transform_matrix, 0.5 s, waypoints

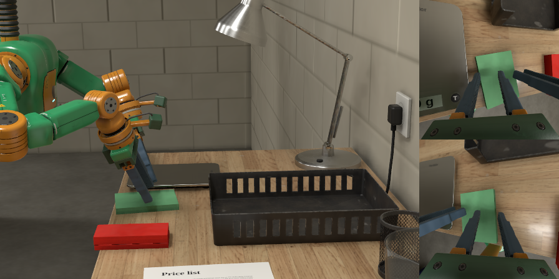R 353 -169 50, 33 34 -88, -3 -93 -37, 37. L 357 -83 49, 33 -33 -88, 0 -94 35, 36. Camera 457 -1525 504, 2 97 -25, 100 -3 -2
right matrix: 0.945 -0.026 0.326 0.353 -0.143 -0.928 0.343 -0.169 0.293 -0.370 -0.881 0.050; gripper: 0.037
left matrix: 0.944 0.005 0.330 0.357 0.120 -0.937 -0.329 -0.083 0.307 0.350 -0.885 0.049; gripper: 0.036

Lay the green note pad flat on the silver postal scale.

right matrix: 0.952 0.022 0.306 0.353 -0.094 -0.928 0.359 -0.168 0.292 -0.371 -0.882 0.048
left matrix: 0.936 0.063 0.347 0.351 0.180 -0.932 -0.315 -0.082 0.303 0.357 -0.883 0.049
